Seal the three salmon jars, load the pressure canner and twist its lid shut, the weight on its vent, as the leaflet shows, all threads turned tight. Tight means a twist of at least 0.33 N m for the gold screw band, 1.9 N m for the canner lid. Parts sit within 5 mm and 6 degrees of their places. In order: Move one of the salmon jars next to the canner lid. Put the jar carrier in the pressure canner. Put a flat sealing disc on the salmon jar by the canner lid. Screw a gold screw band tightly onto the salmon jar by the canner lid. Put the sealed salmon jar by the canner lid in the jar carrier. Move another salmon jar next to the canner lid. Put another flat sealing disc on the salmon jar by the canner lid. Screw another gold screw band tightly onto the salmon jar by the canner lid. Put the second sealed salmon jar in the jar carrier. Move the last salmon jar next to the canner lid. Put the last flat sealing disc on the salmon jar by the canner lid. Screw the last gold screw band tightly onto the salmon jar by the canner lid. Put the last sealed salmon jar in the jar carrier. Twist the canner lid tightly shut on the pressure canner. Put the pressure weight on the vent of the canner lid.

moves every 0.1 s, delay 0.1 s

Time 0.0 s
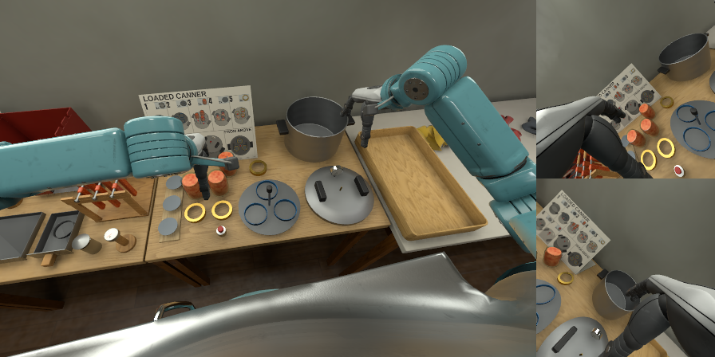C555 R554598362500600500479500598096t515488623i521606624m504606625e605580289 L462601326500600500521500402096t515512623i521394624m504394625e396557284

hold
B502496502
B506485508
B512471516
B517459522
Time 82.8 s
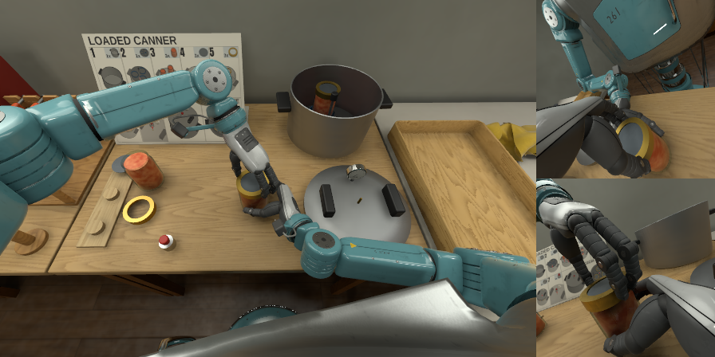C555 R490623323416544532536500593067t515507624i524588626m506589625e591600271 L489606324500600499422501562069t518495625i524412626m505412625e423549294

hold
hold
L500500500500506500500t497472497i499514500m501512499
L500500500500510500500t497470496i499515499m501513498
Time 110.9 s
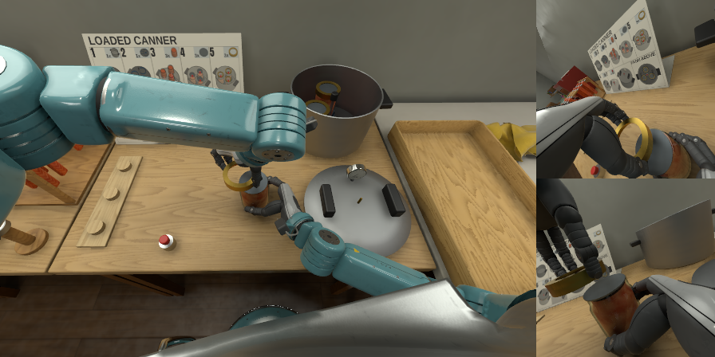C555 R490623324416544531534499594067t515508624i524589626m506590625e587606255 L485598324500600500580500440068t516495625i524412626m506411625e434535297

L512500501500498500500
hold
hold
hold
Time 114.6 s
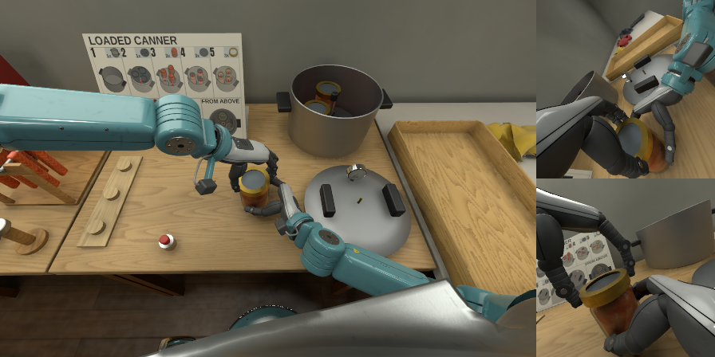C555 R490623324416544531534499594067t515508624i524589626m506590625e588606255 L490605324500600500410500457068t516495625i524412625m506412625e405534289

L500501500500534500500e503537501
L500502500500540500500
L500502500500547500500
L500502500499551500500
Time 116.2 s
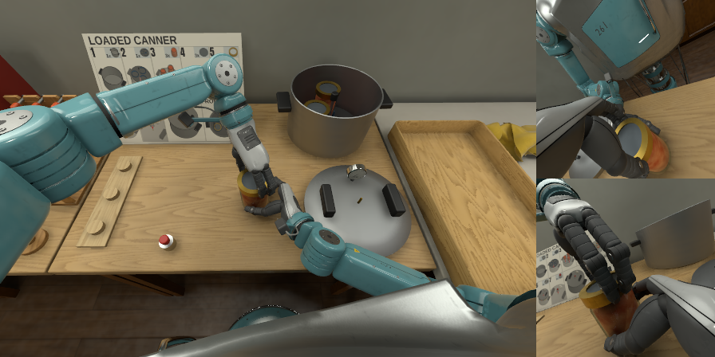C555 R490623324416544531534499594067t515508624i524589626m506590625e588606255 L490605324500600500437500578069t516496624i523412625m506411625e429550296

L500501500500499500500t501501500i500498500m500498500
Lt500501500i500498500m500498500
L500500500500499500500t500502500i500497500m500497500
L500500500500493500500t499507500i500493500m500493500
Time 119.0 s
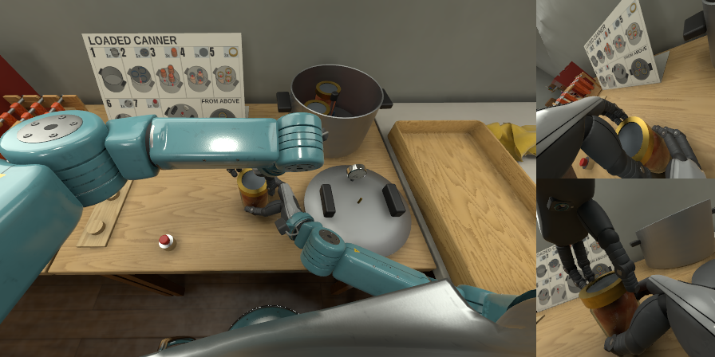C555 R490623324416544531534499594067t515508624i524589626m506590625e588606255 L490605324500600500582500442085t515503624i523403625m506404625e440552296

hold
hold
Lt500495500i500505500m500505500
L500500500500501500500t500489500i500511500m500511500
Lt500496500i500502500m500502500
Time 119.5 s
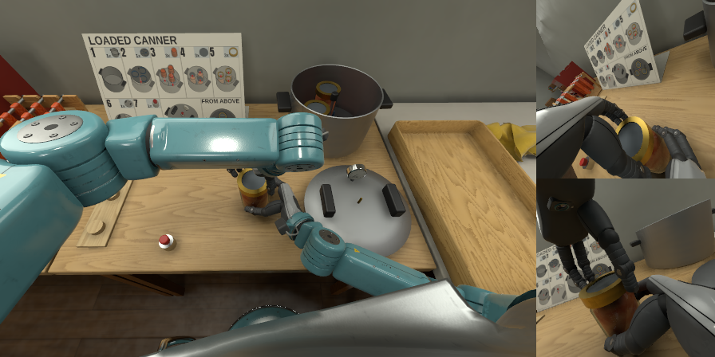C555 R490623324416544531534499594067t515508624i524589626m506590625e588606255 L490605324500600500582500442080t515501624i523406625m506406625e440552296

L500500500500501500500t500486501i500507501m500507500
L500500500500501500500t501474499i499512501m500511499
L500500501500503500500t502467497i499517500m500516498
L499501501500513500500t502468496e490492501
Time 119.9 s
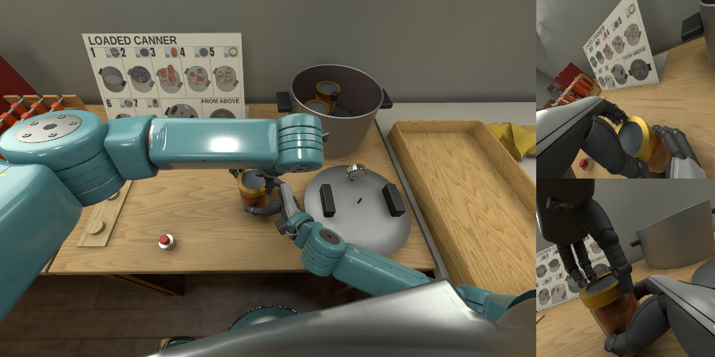C555 R490623324416544531534499594067t515508624i524589626m506590625e588606255 L490605324500600500581500441069t515495625i523411626m506411625e440552296

L499501501500526500500i499516499
L500501501500538500500t502468496
L500501501500547500500m500515498e462484498
L500501500500551500500
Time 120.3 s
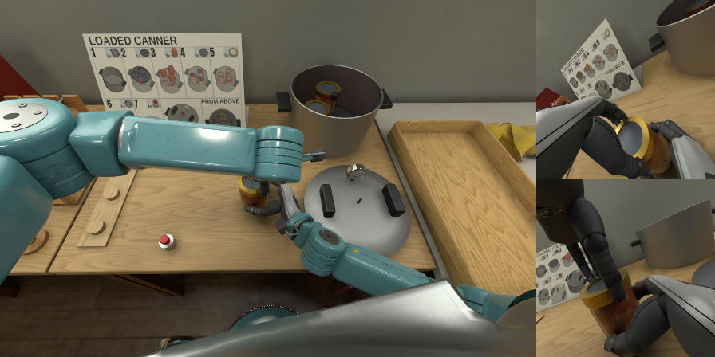C555 R490623324416544531534500594067t515508624i524589626m506590625e588606255 L490606325500600500549500413068t515495625i523411626m506412625e432548296

L500501500500552500500
L500501500500552500500e457487488
L501501500500552499500
L501501499499552499500e468485487
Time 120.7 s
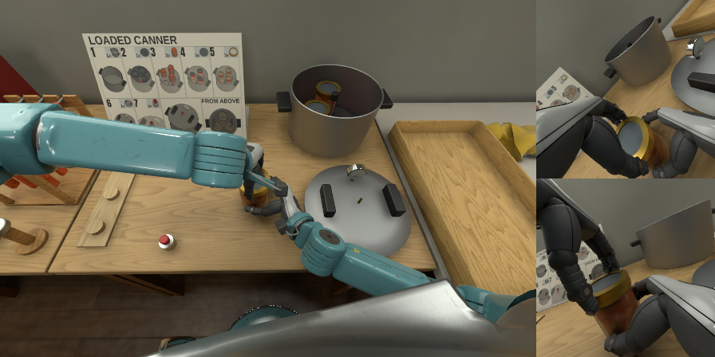C555 R490623324416544531534499594067t515508624i524589626m506590625e588606255 L490606325499600500476500403068t515494625i523411626m505412625e414542293

L500502499499551500500
L501501499500543500500e491477495
L501501499500535499500
L501501499500531499500
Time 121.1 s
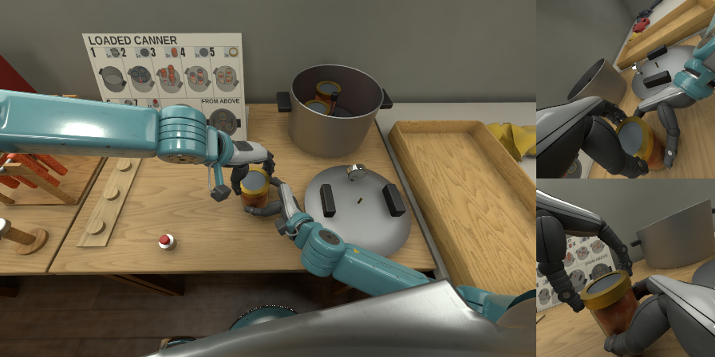C555 R490623324416544531534499594067t515508624i524589626m506590625e588606255 L489606325499600500421499439068t515494625i523411626m505411625e405534289

L501501500500531500500
L501501500500531500500e500525501
L501501499500532500500e500541500
L500501498500532500500e506541501
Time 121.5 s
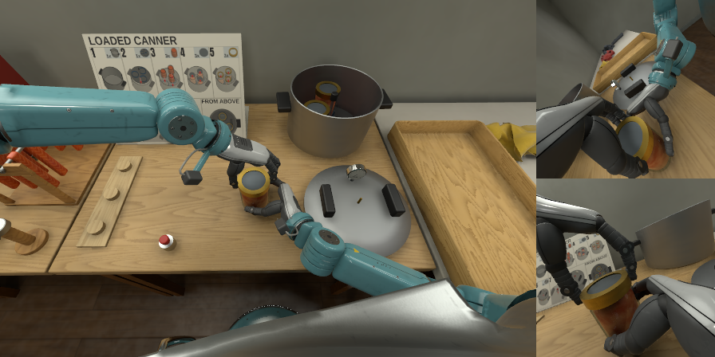C555 R490623324416544531534499594067t515508624i524589626m506590625e588606255 L490606325500600500402500479068t515494625i523411626m505411625e406535289

L500501498500532500500
L500501498499529500500
L500501499499524500500
L500501499500520500500
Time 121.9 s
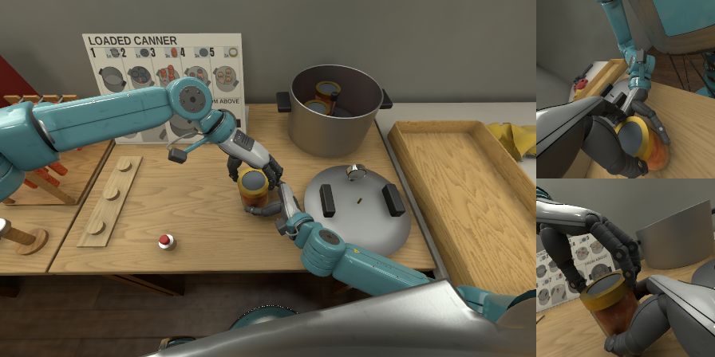C555 R490623324416544531534499594067t515508624i524589626m506590625e588606255 L490606325500600500402500522068t515494625i523411626m505411625e410548290

L500501498500517500500
L500501498500517501500t501469496m501515498
L500501499500517501500
L499501499500517500500
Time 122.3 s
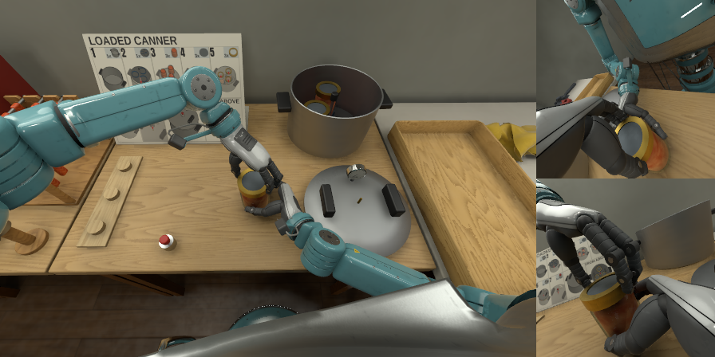C555 R490623324416544531534499594067t515508624i524589626m506590625e588606255 L490606325500600500411500546068t514494625i523411626m505411625e416550293

L499501499500517500500
L499501499500517501500e517497505
L499501499500518501500
R500500500500500500500 L500500500500497500500
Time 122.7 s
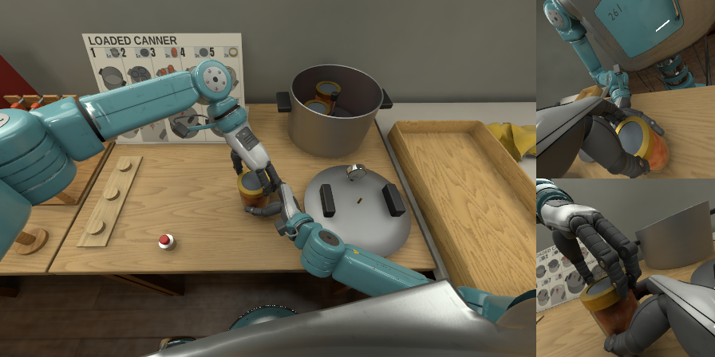C555 R490623324416544532535499594067t515508624i524589626m506590625e587606255 L490606325501600500424500565068t518494625i522411625m505412625e423550294

Lt495468496m502513498
L498500499500496500500
hold
hold
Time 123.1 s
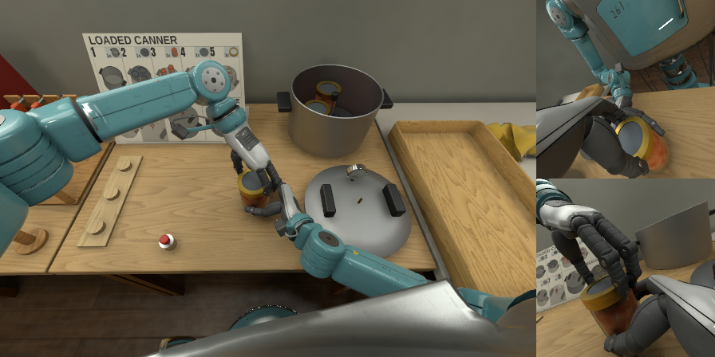C555 R490623324416544533536499593067t515508624i524589626m506590625e587606254 L490606325501600500420501561068t516494625i523411626m506412625e422550294

L499500500500506500500
L499500500500510500500
hold
L500500499500504500500t495469496i500516500m501514498
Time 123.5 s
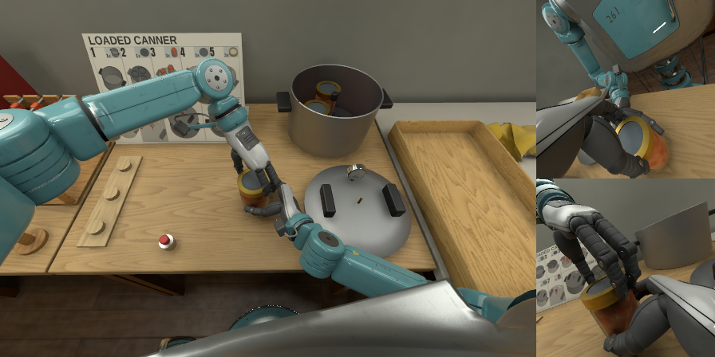C555 R490623324416544533536499593067t516508624i523589626m506590625e587607254 L490606325501600500425501566068t518494625i523411625m505412625e424550295

hold
hold
Rt499526497i499489500m501487499 Lt495476498i500512500m501511499
Rt500509500i500496500m500495500 L499500499500501500500t498492500i500504500m501504500
Rt500499500i500501500m500501500 Lt500501500i500499500m500499500
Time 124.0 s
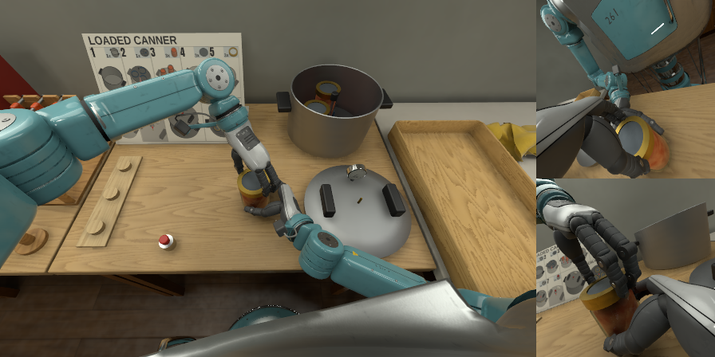C555 R490623324417544533537499593067t516507624i523589626m506590625e587607254 L490606325501600500426501567069t518495625i523410626m505412625e425550295

Rt500499500 Lt500501500i500499500m500499500
R500499500500498500500t500499500i500502500m500502500 L500499500t500502500i500498500m500498500
Rt500499500i500503500m500503500 Lt500502500i500498500m500498500
Rt500495499i500506500m500506500 Lt499506500i500495500m500493500
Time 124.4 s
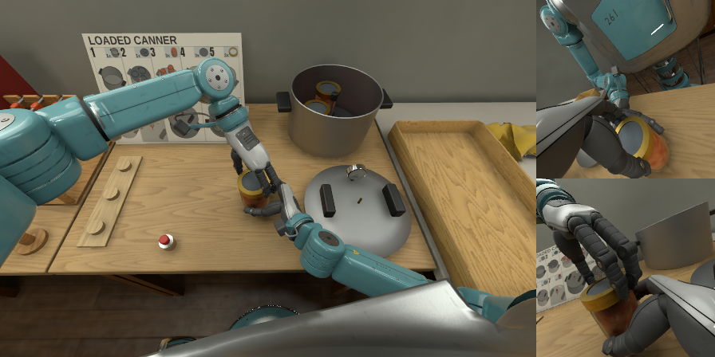C555 R490623324416544532535499594072t516504624i523591626m506591625e587606254 L490606325501600500426501567074t518497625i523408625m505409626e425550295

Rt500488499i500510500m500511500 L499500500500498500500t498507500i501493500m501491500
Rt500488500i500511499m500510500 L499499500500488500500i501492500m502492500
Rt500492500i500506499m501505500 L500498500500475500500t498503500i501498500m501497500
Rt500498500i500501500m501500500 L500496500500462500500i500502500m501501500e464494490
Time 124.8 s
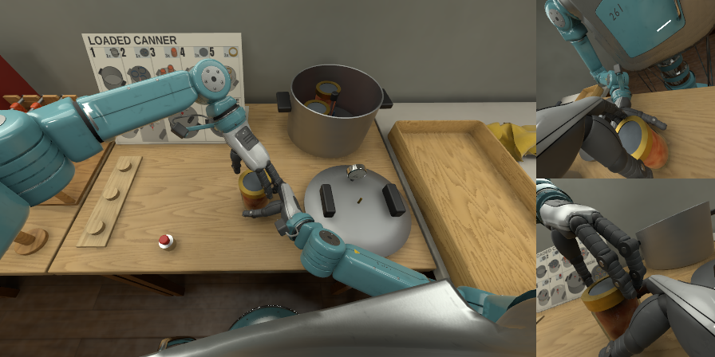C555 R490623324416544532535499594095t515492624i523602625m506602625e588606255 L490605325501600500418500558090t517504625i523398625m506400626e422550294

Rt500501500i500498500 L500494500500454500500i500503500e460487487
L500493500500454499500e465482488
L500494500500457499500e475473491
R501497501499499500500 L500494500499459499500e486469495
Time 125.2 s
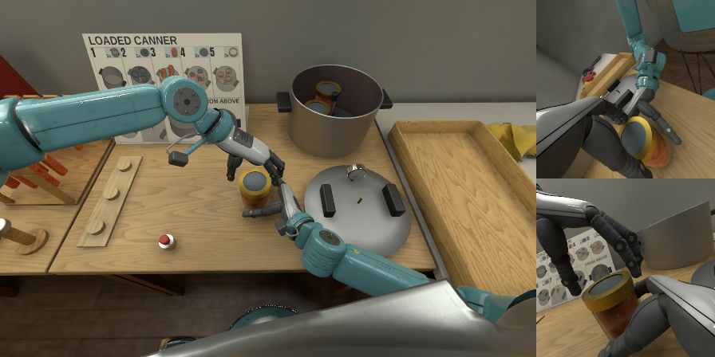C555 R490623324416544532535499594094t515493624i523601625m507601625e588606255 L490603325500600501400500498088t516505625i523402626m507401626e408546290

R502491501499497498500 L501494499499462499500e490484495
R503486500499496497500 L501495498499463500500e492509495
R504482500499495496500 L500496499500459500500e497529496
R505478501499493495500 L499494502501452500500e506528501
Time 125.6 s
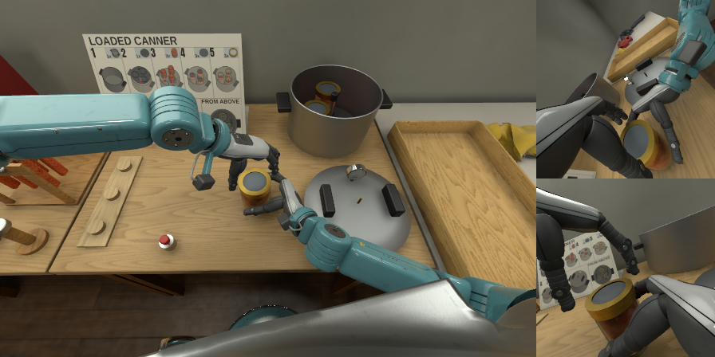C555 R491618324416547526530499596093t515493624i523601625m507601625e591604260 L490601324499600500421500439088t516505625i523402626m507401626e402544287

R505477501498492493500 L490490503501450499500
R504478501498491490500 L476486501501452499500
R501482501498491487500 L462485499500460500500
R498488501497492485500 L453485499499470500500
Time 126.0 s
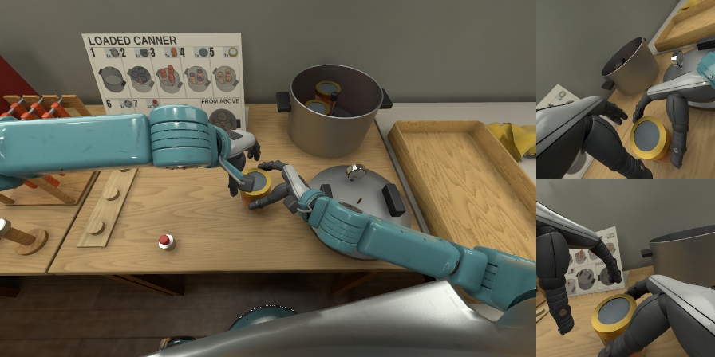C555 R493610324420557516519498598093t515493624i523601625m507601625e595599270 L483597324500600501471501404088t516505625i523402626m507401626e403548287

R496493501497493484500 L449485499499477500500e472490483
R496495501498494483500 L448486499500480501500e471487481
R496496501499494483500 L449487498500480501500e473489480
R496497501499494484500 L450490498499480500500e474493478
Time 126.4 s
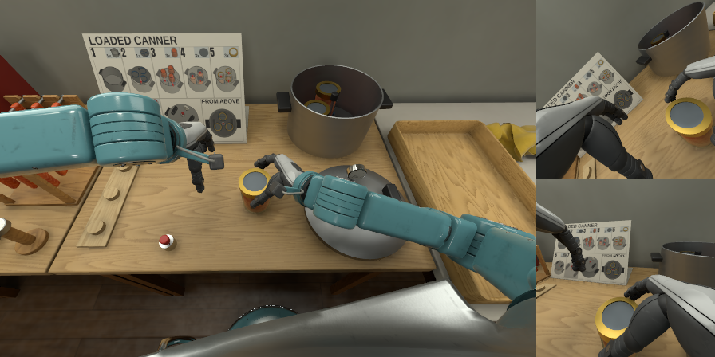C555 R493607324434575507509499600093t515493624i523601625m507601625e592594283 L462590324500600501505501400088t516505625i523402626m507401626e393544281

R495497501499494483500 L459497499499484500500e480497481
R495496501500494483500 L473505500499490500500
R496497501500494484500 L486508500500495501500
R496498502500494485500e481490521 L495504500500498501500
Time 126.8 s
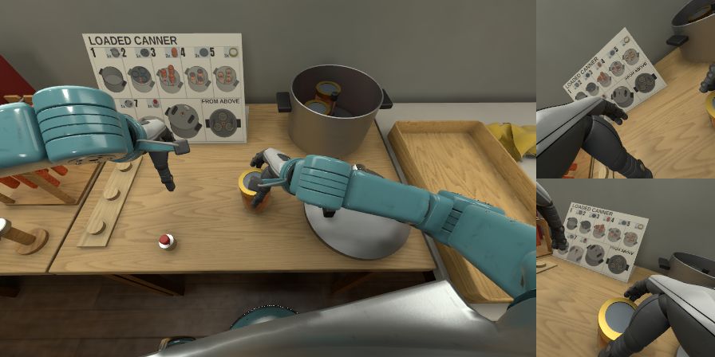C555 R491607324454589501499498600093t515493624i523601625m507601625e583591293 L447590324501600500525500403088t516505625i523402626m507401626e384543273

R497498501500496489500
L500500500
hold
hold
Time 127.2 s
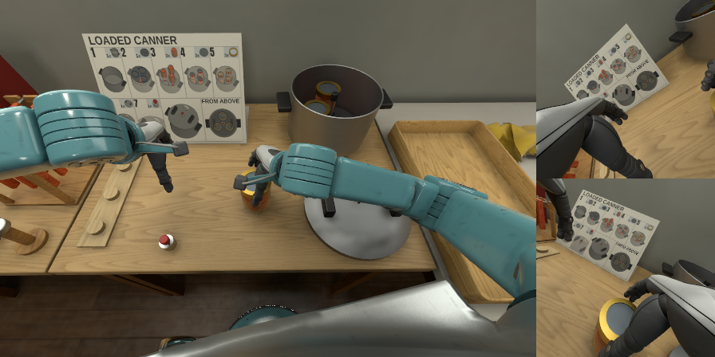C555 R491606324466594499495499600093t515493624i523601625m507601625e577588299 L446590323500600500526500403088t516505625i523402626m507401626e384543272

Rt500504500i500495500m500497500
Rt500510500i500490500m500491500
Rt500513500i501487500m500488500
Rt499512500i501489500m500488500
Rt499501500i500494500m500495500
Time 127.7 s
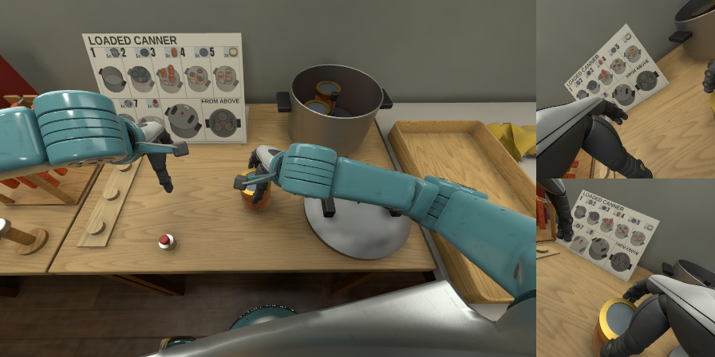C555 R491606324466594499495499600076t516501624i523591625m507594625e577588299 L446591323500600500526500403088t516505625i523402626m507401626e384543272

Ri500499500m500499500
Rt501512500i499495500m500496499
Rt501523499i499491500m500492499
Rt501529498i499487500m499489499
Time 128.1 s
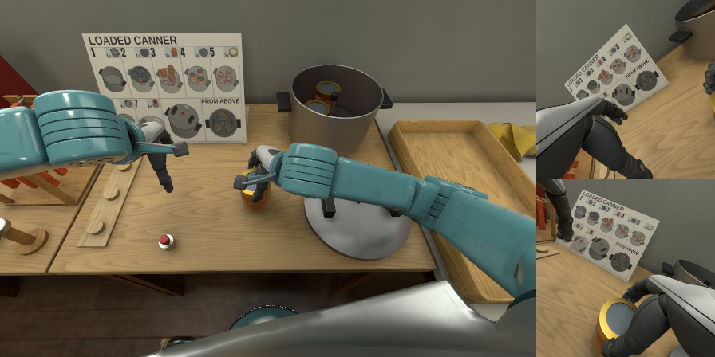C555 R491606324466594499495499600070t516503624i524588625m507589625e577588299 L446591323500600500526500403088t516505625i523402626m507401626e384543272

hold
Ri499486500m500488499
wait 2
R503489503 L507502502501500498500
R508476507 L515504504502500496500
R516466515 L524506506503501493500
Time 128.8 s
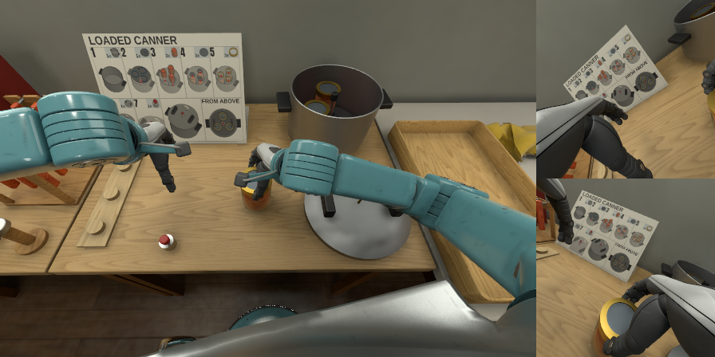C555 R492603325466594499495499600069t515505624i524587625m507589625e577588299 L448591324502600501526501403088t516505625i523402626m507401626e384544273

R524461522500499500500 L530507507503501491500
R529460525e523473511 L534508508504501490500
R531461526e525473508 L535509509504502490500
R531463527e523475506 L536509508504502490500
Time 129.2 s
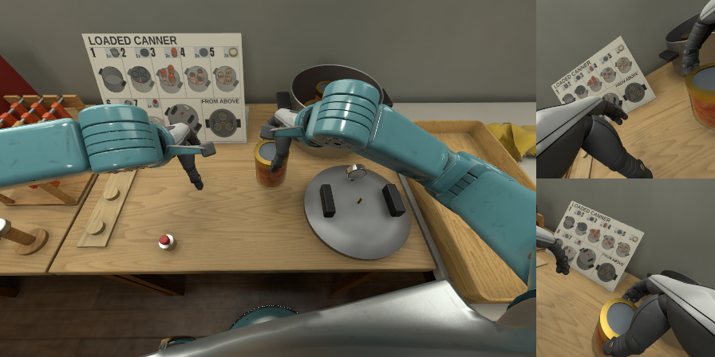C555 R502588334466594499494499600069t514505624i524587625m507589625e583580304 L462594327515599506524502403088t516505625i523402626m507401626e389549277

R530463527501499500500t503527497e521476504 L536509508504501490500
R530463527e519476504 L536509509505501489500
R530463527 L536510509505502489500e517515508
R531465528500500500500 L536510509504502489500
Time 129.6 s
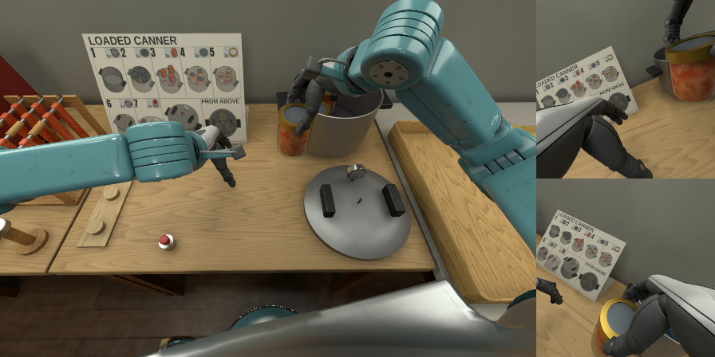C555 R515573346466594499493498600069t515505624i524588625m507589625e592569306 L477598331530595511523504403088t516505625i523402626m507401626e397556281

R533468529 L536509509504502490500
R536476531 L536510508504502490500
R538483533500499500500 L536509508504502489500
R539491535 L534509509504502489500e520516503
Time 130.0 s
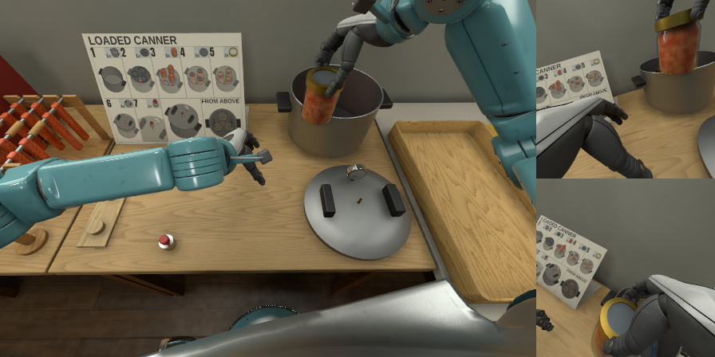C555 R529561358466594499492499600069t515505624i524588625m507589625e598561306 L494602335544589515520506402088t516505625i523402626m507401626e406563284

R540497535 L532508509504502490500e520514502
R540499535t503526498i498486499 L528507507503501492500e518513501
R540499535501500500500 L523506505503501493500e515512500
R537499533 L517505504502501495500
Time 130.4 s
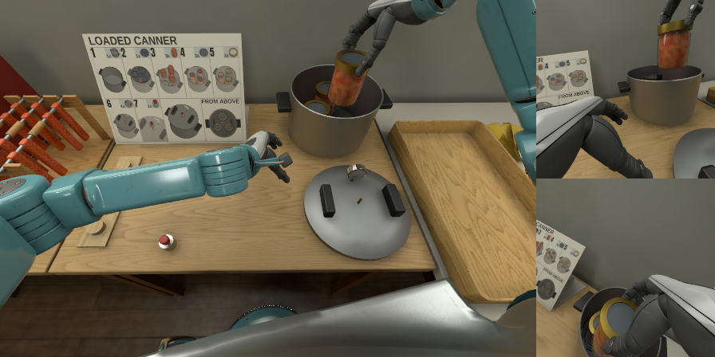C555 R546560374466594498491499600069t515505624i524588625m507589625e603558304 L507605339555581518519508402088t516505625i523402626m507401626e414569285

R534499530 L511504503501500496500
R525499522 L506501501501500498500
R517498515
R508498507
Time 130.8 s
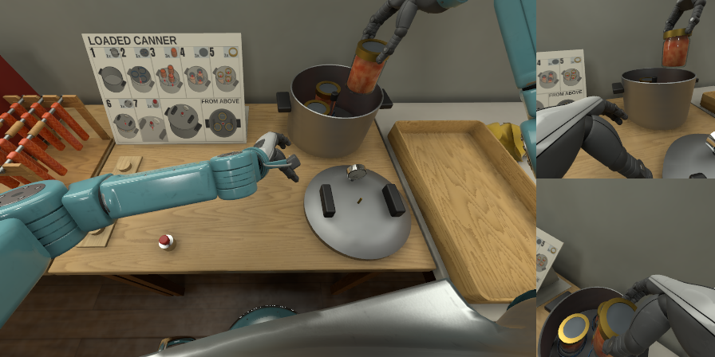C555 R559560385465594498491499600069t516505624i524588625m506589625e602555305 L511606340559578519519509402088t516505625i523402626m507402626e418572285

hold
hold
hold
hold
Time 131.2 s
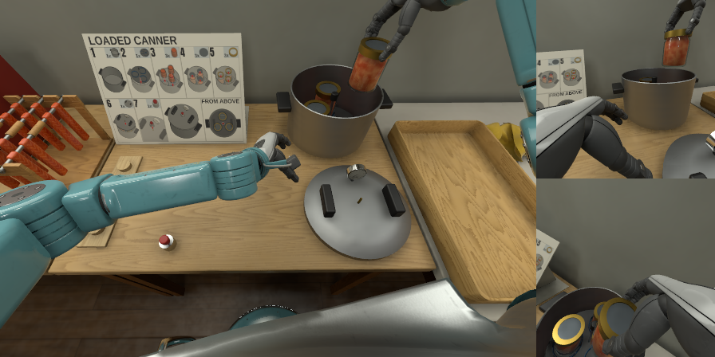C555 R561560386466594499491498600069t516505624i524588625m506589625e602554306 L511606340559578519519509402088t516505625i523402626m507401626e418572285

hold
R500499500
hold
R500505500
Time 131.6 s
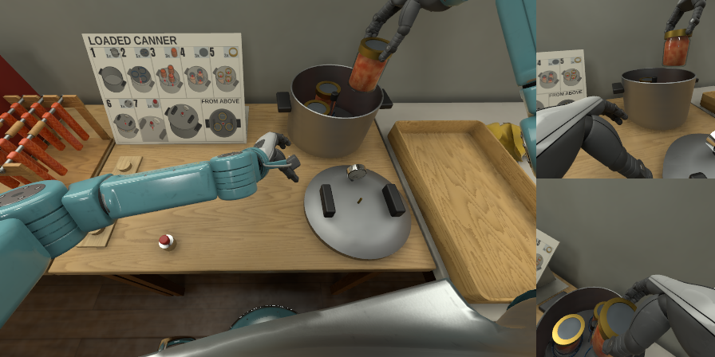C555 R561560386466594499491498600069t516505624i524588625m506589625e602554306 L511606340559578519519509402088t516505625i523402626m507401626e418572285

R501515500
R502525501
R502533501
R501537500
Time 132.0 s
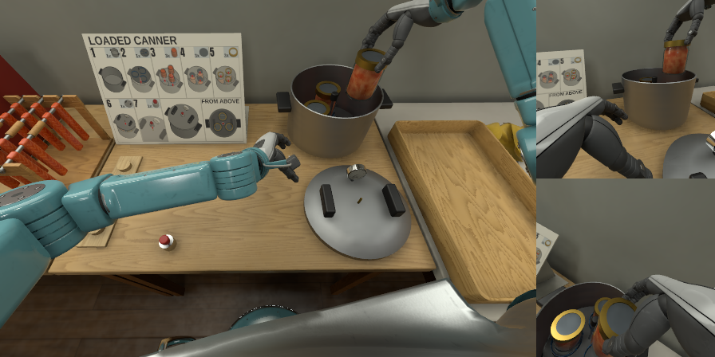C555 R561568386466594499491498600069t516505624i524588625m506589625e603557304 L511606340559579519519509402088t516505625i523402626m507401626e418572285

R500539499
R500539499
R501539500
R501536500
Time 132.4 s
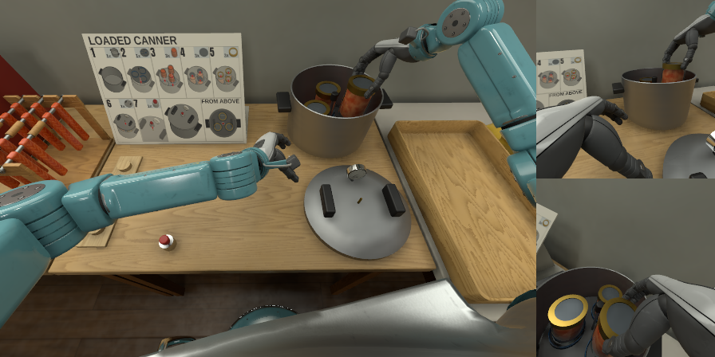C555 R561585386466594499491498600069t516505624i524588625m506588625e604565299 L511606340559579519519509402088t516505625i523402626m507401626e418572285

R500532500
R499525499
R500517499
R500511500
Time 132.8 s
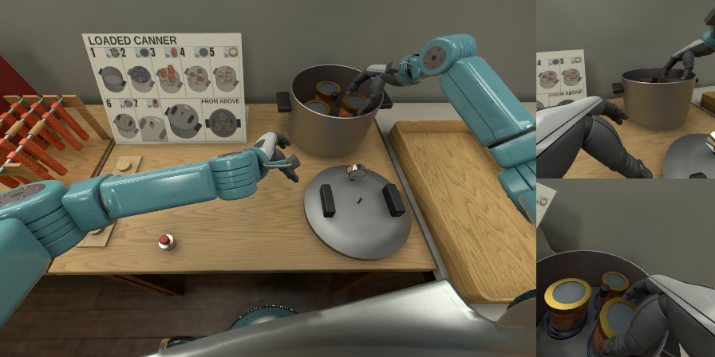C555 R561598386466594498491498600069t516505624i524588625m506588625e604570296 L511606340559579519519509402088t516505625i523402626m507402626e418572285

R500508500
R500505500t501526498
hold
hold
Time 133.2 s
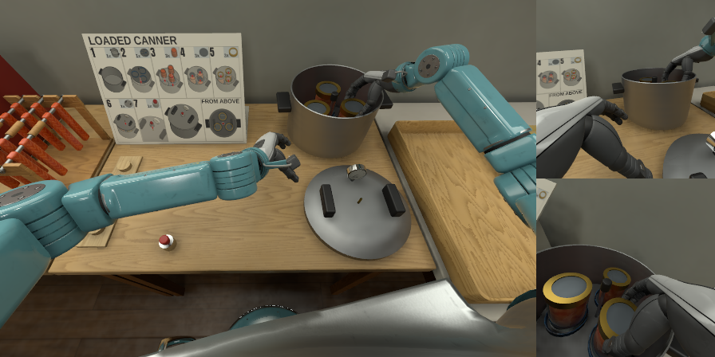C555 R561602386466594499491498600069t516504624i524587625m507588625e604572296 L511606340559578519519509402088t516505625i523402626m507401626e418572285

R500501500t501519499i499491500m500492499
R500501500500499500500t500505500i500497500m500498500
R500500500t500499500i500501500m500501500
Rt500499500i500501500m500501500
Rt500499500i500502500m500502500
R500498499t500498500i500503500m500503500
